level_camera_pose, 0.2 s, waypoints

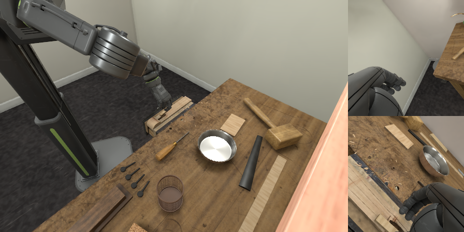R -46 560 589, -10 99 7, 78 12 -62, 26, tips 12 20 105, 20 59 105, 5 58 105, -8 34 56, -18 33 50. L -114 50 810, 0 100 0, -95 0 -31, 81, tips 13 10 103, 18 -89 104, 3 -90 105, -11 -90 102, -24 -88 86. Camera 1518, 0 73 68, 100 -1 0
R489640397490599507578512438026t500500500i500500500m500500500r500500500l500500500 L472512453500600500405500469081t500500500i500500500m500500500r500500500l500500500

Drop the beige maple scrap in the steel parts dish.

R489641398490599508578512438025l500501500 L471512452500600500405500469081
